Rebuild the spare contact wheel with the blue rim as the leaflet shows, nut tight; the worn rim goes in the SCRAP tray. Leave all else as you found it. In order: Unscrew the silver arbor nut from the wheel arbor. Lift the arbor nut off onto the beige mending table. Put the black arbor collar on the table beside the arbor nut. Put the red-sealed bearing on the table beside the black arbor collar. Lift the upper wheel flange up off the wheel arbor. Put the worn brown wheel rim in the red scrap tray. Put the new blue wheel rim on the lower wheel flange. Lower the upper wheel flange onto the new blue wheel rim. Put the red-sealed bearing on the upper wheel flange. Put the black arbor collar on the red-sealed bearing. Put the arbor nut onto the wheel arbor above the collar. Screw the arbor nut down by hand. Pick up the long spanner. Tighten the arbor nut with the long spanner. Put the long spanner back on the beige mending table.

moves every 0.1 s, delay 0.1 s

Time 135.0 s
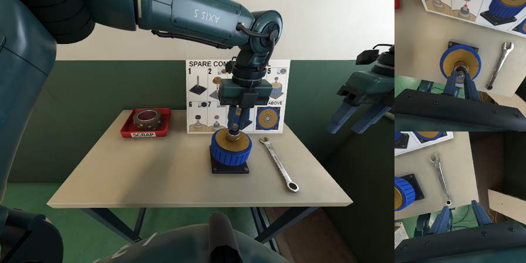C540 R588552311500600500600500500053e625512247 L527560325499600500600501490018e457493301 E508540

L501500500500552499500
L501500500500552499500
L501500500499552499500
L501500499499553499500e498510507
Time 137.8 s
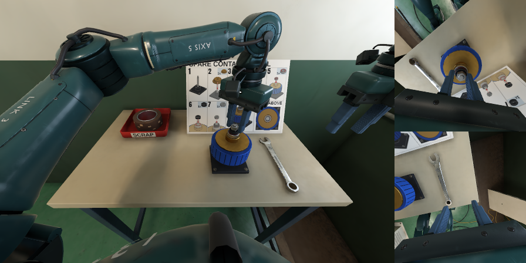C540 R588552311500600500600500500053e625512247 L527560325500600500423500564027e453517315 E508540

L500499500500450500500
L500499500500448500500
L500500500500447500500
L499500500500447501500
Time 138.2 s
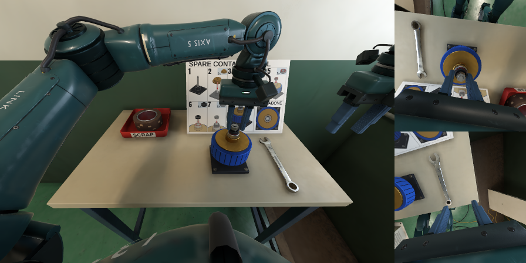C540 R588552311500600500600500500053e625512247 L527560325500600500400500501027e453514314 E508540

L500500500500448501500e500488495
L500500500501448500500
L500500500501447500500
L500500500500447500500
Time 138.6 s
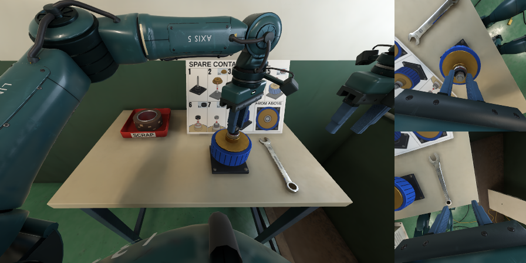C540 R588552311500600500600500500053e625512247 L527560325500600501430500429027e453509312 E508540

L500500500500448500500
L500500500500448500500e502488493
L500500500500448500500
L500499500500447500500
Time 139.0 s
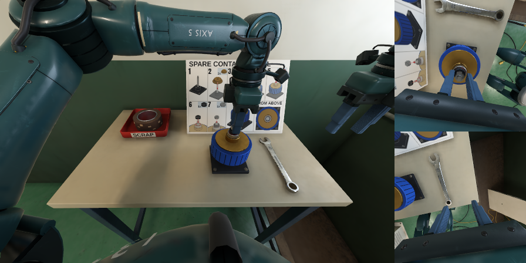C540 R588552311500600500600500500053e625512247 L527560325500600500513500401027e453503309 E508540

L500499500500447501500
L500500500500448501500
L500500500501448500500e503486490
L500500500501448500500
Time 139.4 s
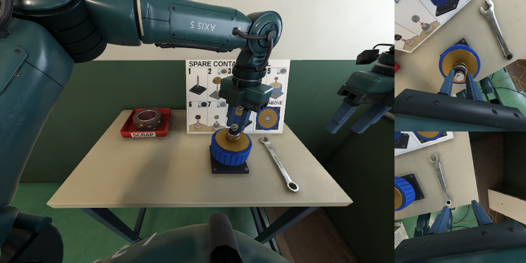C540 R588552311500600500600500500053e625512247 L527560325500600500574500433027e454500306 E508540

L500500500500448500500
L500500500500447500500
L500500500500447501500
L499500500500448501500e508486487
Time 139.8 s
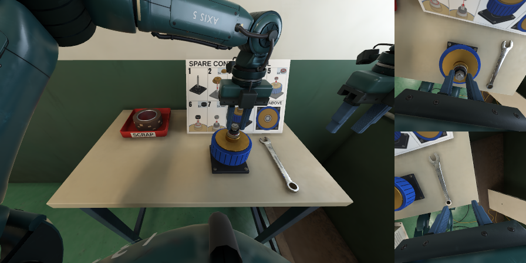C540 R588551311500600500600500500053e625511247 L527560325500600500598500517027e457493301 E508540

L500500500500448500500
L500500500500448500500
L500500500500448500500
L500499500500451500500
